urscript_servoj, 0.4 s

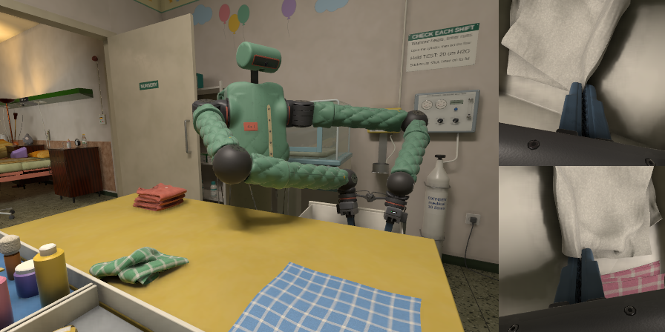R joints 73 -1 -107 105 52 -87 66, 517 274 727, 31 -1 -95, 69 -69 23, 2. L joints 78 72 -109 119 79 -51 -83, 592 356 727, 7 -28 -96, -75 62 -24, 3. Torso joints 652. Base. Camera 1330 -298 1143, -97 20 -16, 21 98 -2
servoj([1.2761, -0.0160, -1.8618, 1.8357, 0.9031, -1.5110, 1.1559]) # right
rq_move(249) # right
servoj([1.3618, 1.2503, -1.9020, 2.0790, 1.3741, -0.8821, -1.4420]) # left
rq_move(247) # left
set_torso([0.652])
set_base([0.000, 0.000, 0.0000])

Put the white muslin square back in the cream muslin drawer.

servoj([1.2681, -0.0191, -1.8550, 1.8375, 0.9035, -1.4985, 1.1531]) # right
rq_move(182) # right
servoj([1.3644, 1.2599, -1.9034, 2.0831, 1.3882, -0.9053, -1.4627]) # left
rq_move(182) # left
set_base([0.000, 0.000, -0.0002])
